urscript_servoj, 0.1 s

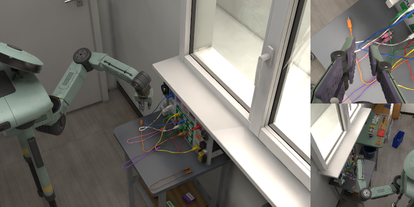R joints -40 108 78 111 -95 -105 -122, 690 -84 957, 22 25 -94, 76 -65 0, 20. Torso joints 612. Base. Camera -64 -1390 2361, 39 63 -68, 84 -54 -1
servoj([-0.6925, 1.8926, 1.3599, 1.9448, -1.6584, -1.8248, -2.1225])
rq_move(212)
set_torso([0.612])
set_base([0.000, 0.000, 0.0000])

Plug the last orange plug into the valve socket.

servoj([-0.7383, 1.8819, 1.3938, 1.9254, -1.7050, -1.7940, -2.2220])
